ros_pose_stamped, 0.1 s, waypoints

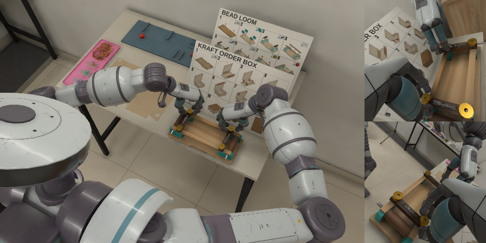R 639 -202 901, 1 1 -100, -22 98 1, 25, tips 20 35 152, 34 80 154, 9 81 154. L 639 -8 900, -1 0 -100, -66 76 1, 26, tips 22 -35 153, 34 -82 155, 8 -81 154. Base. Camera -41 -398 2068, 45 28 -85, 47 -88 -5
right_pose: {position: {x: 0.6388, y: -0.2018, z: 0.9009}, orientation: {x: -0.110, y: 0.994, z: 0.003, w: 0.006}}
right_gripper: {position: 0.0247}
right_thumb: {thumb_x: 0.0205, thumb_y: 0.0354, thumb_z: 0.1524}
right_index: {index_x: 0.0340, index_y: 0.0804, index_z: 0.1541}
right_middle: {middle_x: 0.0087, middle_y: 0.0806, middle_z: 0.1535}
left_pose: {position: {x: 0.6391, y: -0.0077, z: 0.8997}, orientation: {x: 0.350, y: -0.937, z: -0.002, w: 0.005}}
left_gripper: {position: 0.0258}
left_thumb: {thumb_x: 0.0218, thumb_y: -0.0350, thumb_z: 0.1531}
left_index: {index_x: 0.0340, index_y: -0.0817, index_z: 0.1547}
left_middle: {middle_x: 0.0084, middle_y: -0.0809, middle_z: 0.1541}
base: {forward: 0.0000, left: 0.0000, turn_left: 0.000}

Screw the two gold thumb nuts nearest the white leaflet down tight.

right_pose: {position: {x: 0.6380, y: -0.2014, z: 0.9004}, orientation: {x: -0.112, y: 0.994, z: 0.002, w: 0.003}}
right_gripper: {position: 0.0259}
right_thumb: {thumb_x: 0.0212, thumb_y: 0.0350, thumb_z: 0.1524}
right_index: {index_x: 0.0340, index_y: 0.0797, index_z: 0.1549}
right_middle: {middle_x: 0.0087, middle_y: 0.0812, middle_z: 0.1545}
left_pose: {position: {x: 0.6394, y: -0.0084, z: 0.9007}, orientation: {x: 0.344, y: -0.939, z: -0.001, w: 0.001}}
left_gripper: {position: 0.0267}
left_thumb: {thumb_x: 0.0218, thumb_y: -0.0355, thumb_z: 0.1531}
left_index: {index_x: 0.0340, index_y: -0.0803, index_z: 0.1547}
left_middle: {middle_x: 0.0094, middle_y: -0.0809, middle_z: 0.1541}
base: {forward: -0.0007, left: 0.0002, turn_left: 0.000}
